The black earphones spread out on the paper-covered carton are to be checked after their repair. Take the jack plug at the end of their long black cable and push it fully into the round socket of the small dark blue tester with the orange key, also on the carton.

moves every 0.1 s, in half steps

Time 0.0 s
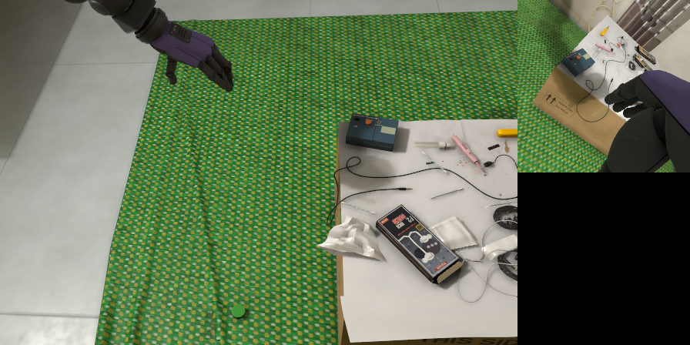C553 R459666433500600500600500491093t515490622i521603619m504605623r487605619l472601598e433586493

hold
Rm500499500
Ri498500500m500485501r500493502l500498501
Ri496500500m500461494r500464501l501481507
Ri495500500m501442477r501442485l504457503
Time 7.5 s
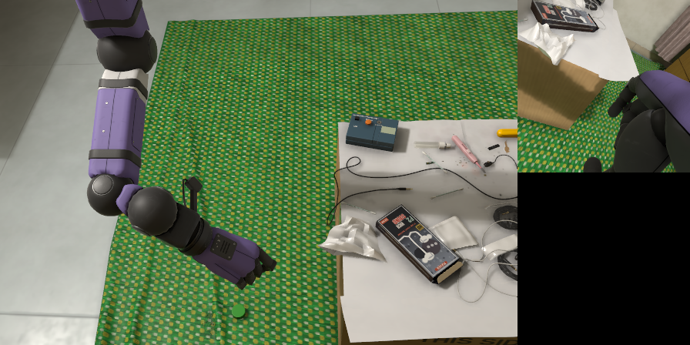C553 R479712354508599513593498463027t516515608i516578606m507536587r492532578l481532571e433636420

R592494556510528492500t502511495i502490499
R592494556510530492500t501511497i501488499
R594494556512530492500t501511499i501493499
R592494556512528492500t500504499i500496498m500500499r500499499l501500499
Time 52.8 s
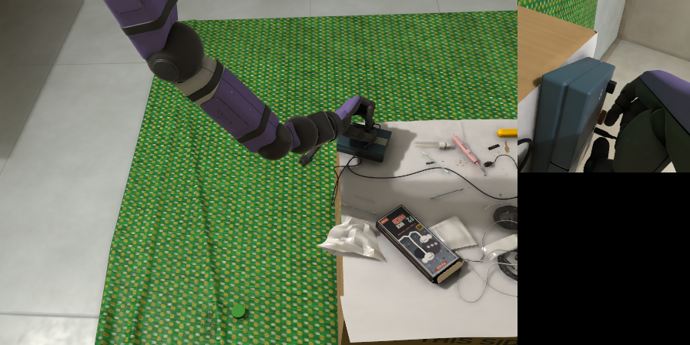C553 R551721440589546493506503600003t517532604i518563605m506536586r492532578l482533570e455633413

hold
Rt500505500i500495499
hold
Ri501495499
Rt500502500i501496499
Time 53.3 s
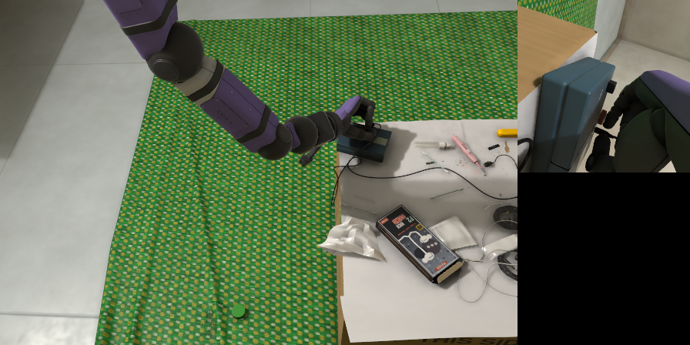C553 R551721440589546493506503600000t517536604i519559604m506536586r492532578l482533570e455633413

Rt500497500i501496499
Ri500496499
Ri500496499
Ri500496499
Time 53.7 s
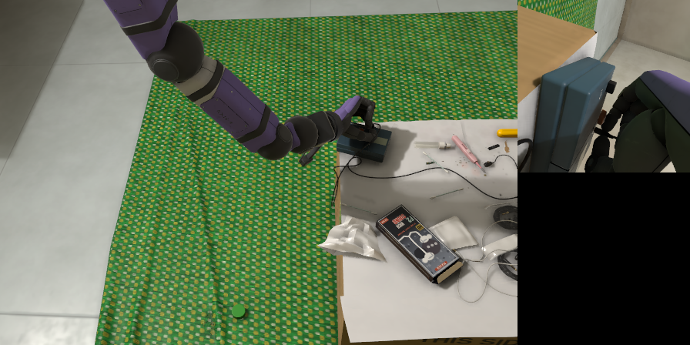C553 R551721440589546493506503600000t517534604i519554603m506536586r492532578l482533570e455633413

Rt500501500i500499500
Rt501508496i501495496m500499498r500499497l501499499
Rt501507497i501496497m500498496r500499496l501499497
Ri501496497m500498496r500499496l501499496
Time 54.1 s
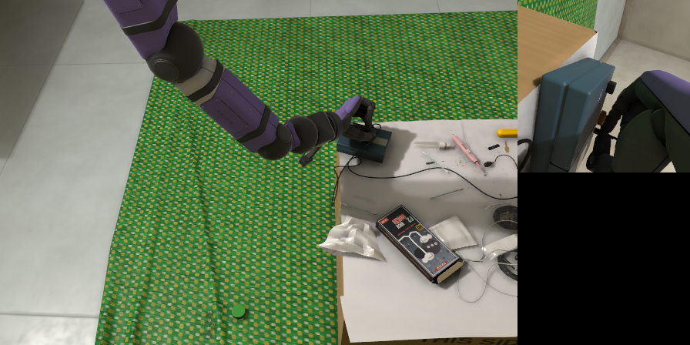C553 R551721440589546493506503600000t518537603i520552601m506535584r492531577l482532569e455633413

Rt500503499i501497499m500499496r500499496
Rt500503499r500499497
Rt500504498i501496498
Rt500505498i500494497r500500498
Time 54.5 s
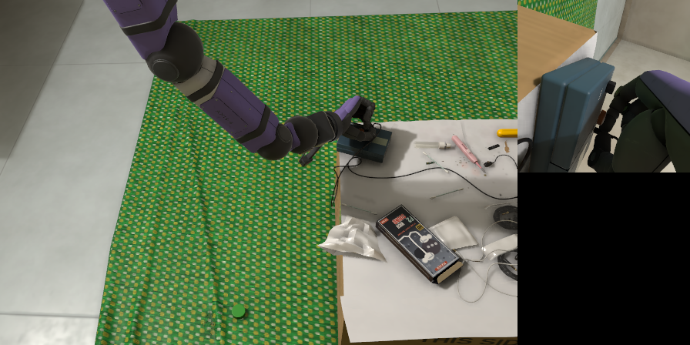C553 R551720440589546493506503600000t518539604i521552602m506534581r492530573l482531566e455633413

Rt500505497i500494496m500500499r500500497l501500499
Rt500506496i499493495
R497504499t500507496m500499498
R497506499t501508495i501492494r500500497l501500499
